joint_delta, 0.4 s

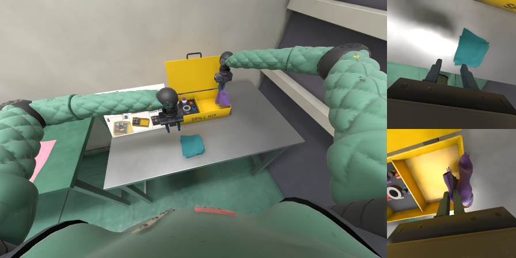R joints 91 38 -109 76 -85 72 -151, 932 -282 181, 0 0 -100, 15 -99 0, 10. L joints 73 39 -89 126 -107 90 95, 573 60 201, 0 0 -100, 14 -99 0, 46. Torso joints 803. Base. Head -5 52. Camera 142 -8 754, 61 -6 -79, -9 -100 0

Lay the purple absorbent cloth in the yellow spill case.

R470473488490485464522496 L499500499500499499500500 T502 B500500500
